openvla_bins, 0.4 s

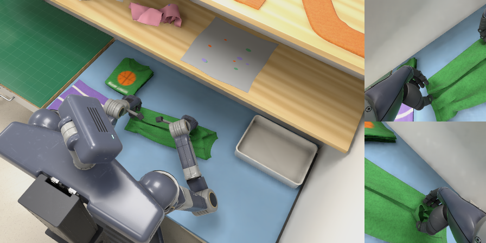R 7 44 1574, -6 52 85, 39 -77 50, 51, tips 15 14 124, 21 80 126, 4 80 125, -13 81 122, -27 82 110. L -220 -43 1579, -2 46 89, -39 81 -43, 27, tips 15 -26 124, 21 -67 125, 4 -68 125, -12 -68 122, -28 -70 110. Base. Camera 2224, 6 -51 -86

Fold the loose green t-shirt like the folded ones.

127 135 140 128 128 128 137 128 128 128 128 128 128 128 128 128 128 128 128 128 128 128 128 128 128 128 128 128 71 128 128 128 128 128 128 128 128 128 128 128 128 128 128 128 128 128 128
